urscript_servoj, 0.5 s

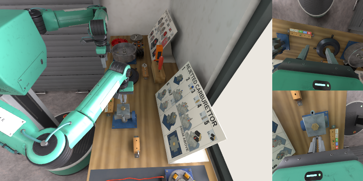R joints 79 24 -83 94 -101 93 153, 594 -61 149, 0 -1 -100, -100 -10 0, 8. L joints 80 42 -74 123 -91 102 -95, 466 154 233, 0 0 -100, -9 100 0, 59. Torso joints 656. Base. Camera 694 -529 764, -4 66 -75, 100 6 0
servoj([1.3710, 0.4220, -1.4489, 1.6323, -1.7547, 1.6284, 2.6697]) # right
rq_move(237) # right
servoj([1.4015, 0.7413, -1.2956, 2.1463, -1.5940, 1.7734, -1.6644]) # left
rq_move(117) # left
set_torso([0.656])
set_base([0.000, 0.000, 0.0000])

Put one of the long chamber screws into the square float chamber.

servoj([1.3671, 0.4216, -1.4514, 1.6281, -1.7578, 1.6253, 2.6667]) # right
rq_move(242) # right
servoj([1.4014, 0.7410, -1.2958, 2.1452, -1.5942, 1.7733, -1.6652]) # left
set_base([0.000, 0.000, -0.0003])
